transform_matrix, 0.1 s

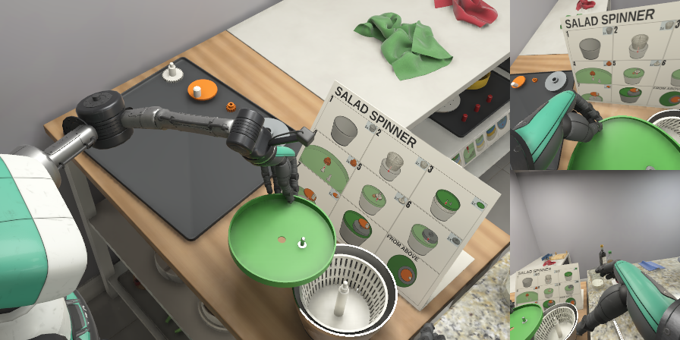R 481 -305 1242, 38 69 -62, 92 -20 34, 96, tips 15 -12 123, 21 106 124, 4 106 125, -13 107 122, -28 104 102. L 566 114 1055, 4 -43 -90, -68 -67 29, 0, tips 16 -41 124, 22 -52 126, 4 -52 125, -12 -47 121, -28 -49 109. Base. Camera 149 -546 2035, 30 58 -76, 90 -44 1
right matrix: -0.116 0.918 0.378 0.481 0.697 -0.196 0.690 -0.305 0.708 0.343 -0.617 1.242; gripper: 0.096; thumb: 0.015 -0.012 0.123; index: 0.021 0.106 0.124; middle: 0.004 0.106 0.125; ring: -0.013 0.107 0.122; little: -0.028 0.104 0.102
left matrix: 0.733 -0.679 0.036 0.566 -0.602 -0.672 -0.432 0.114 0.317 0.295 -0.901 1.055; gripper: 0.000; thumb: 0.016 -0.041 0.124; index: 0.022 -0.052 0.126; middle: 0.004 -0.052 0.125; ring: -0.012 -0.047 0.121; little: -0.028 -0.049 0.109
base: 0.000 0.000 0.000

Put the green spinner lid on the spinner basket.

right matrix: -0.117 0.918 0.378 0.481 0.696 -0.196 0.691 -0.305 0.708 0.344 -0.616 1.242
left matrix: 0.673 -0.740 0.002 0.582 -0.664 -0.605 -0.440 0.079 0.327 0.294 -0.898 1.056; thumb: 0.021 -0.081 0.098; index: 0.018 -0.026 0.112; middle: 0.005 -0.042 0.119; ring: -0.011 -0.041 0.118
